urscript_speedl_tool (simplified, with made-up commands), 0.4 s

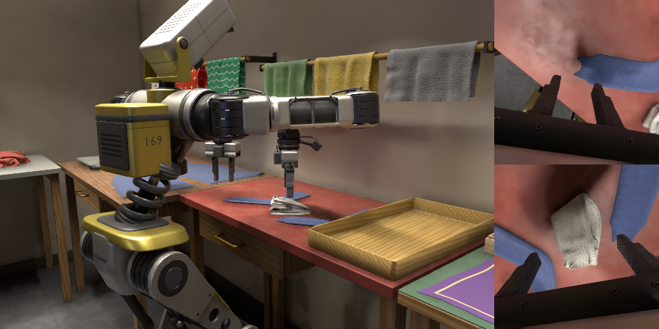R 122 294 1181, 0 100 0, -4 0 -100, 110. L -85 288 1323, 0 100 0, 94 0 -35, 45. Base. Camera 1130, 0 18 98, 100 2 0

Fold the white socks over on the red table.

right: speedl(in_tool([0.005, 0.002, 0.084, 0.00, 0.00, -0.01]), a=5)
right: rq_move(43)
left: speedl(in_tool([0.000, 0.000, 0.000, 0.00, 0.00, 0.00]), a=5)
left: rq_move(150)
set_base([0.000, 0.000, 0.000])
